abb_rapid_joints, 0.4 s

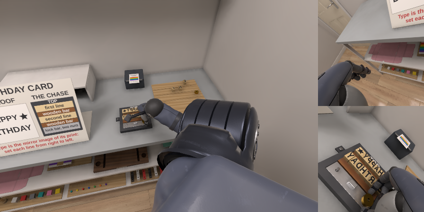R joints -21 26 17 123 10 -76 36, 378 -426 35, -1 0 -100, 82 -57 -1, 15, tips 15 26 124, 15 68 126, 6 44 71, -10 41 63, -22 39 56. L joints 57 46 -70 95 38 -62 54, 611 228 99, 0 0 -100, -100 0 0, 96, tips 15 12 123, 21 -106 124, 4 -106 125, -13 -107 122, -28 -104 102. Torso joints 794. Base. Head -60 48. Camera 89 -67 654, 33 -58 -75, -87 -50 0
T_ROB_R: MoveAbsJ [-21.3,26.5,16.8,123.1,9.8,-75.5,35.9], vmax, fine, tool0;
T_ROB_R: g_MoveTo 15.4;
T_ROB_R: Set_thumb [15.2,25.7,124.4];
T_ROB_R: Set_index [15.0,68.3,125.7];
T_ROB_R: Set_middle [6.2,43.8,71.1];
T_ROB_R: Set_ring [-9.9,40.5,63.0];
T_ROB_R: Set_little [-21.9,39.0,56.4];
T_ROB_L: MoveAbsJ [57.1,46.2,-70.4,95.1,38.5,-62.3,53.6], vmax, fine, tool0;
T_ROB_L: g_MoveTo 96.0;
T_ROB_L: Set_thumb [15.1,12.0,123.1];
T_ROB_L: Set_index [21.1,-105.6,124.2];
T_ROB_L: Set_middle [4.0,-106.2,125.3];
T_ROB_L: Set_ring [-12.6,-106.9,121.5];
T_ROB_L: Set_little [-28.2,-104.4,102.2];
Set_torso [794.4];
Set_base [0.0,0.0,0.0];
Set_head [-60.3,48.3];

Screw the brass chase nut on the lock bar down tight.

T_ROB_R: MoveAbsJ [-34.5,51.6,19.6,113.6,58.5,-48.6,-8.2], vmax, fine, tool0;
T_ROB_R: g_MoveTo 15.5;
T_ROB_R: Set_thumb [15.0,25.5,124.4];
T_ROB_R: Set_index [14.9,67.5,125.7];
T_ROB_R: Set_middle [6.0,43.7,73.4];
T_ROB_R: Set_ring [-9.9,40.4,64.5];
T_ROB_R: Set_little [-20.7,38.9,58.7];
Set_base [0.0,-0.2,0.0];
Set_head [-60.2,48.3];
